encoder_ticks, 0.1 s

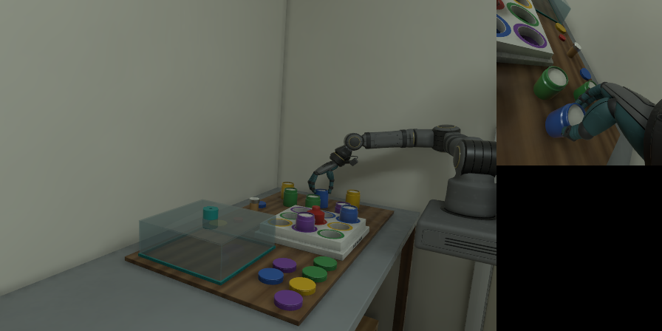R joints 74 83 85 100 -79 47 -7, 543 -80 82, 0 0 -100, 87 49 0, 44, tips 13 10 105, 18 66 105, 4 68 105. Torso joints 530. Base. Camera 61 1247 420, 51 -84 -18, -85 -53 4
2895,2987,3010,3181,1148,2581,1967,44,13,10,105,18,66,105,4,68,105,530,0,0,2048

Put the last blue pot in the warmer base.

2904,2921,3077,3224,1193,2624,2015,28,14,30,101,17,51,102,4,59,103,529,0,0,2048
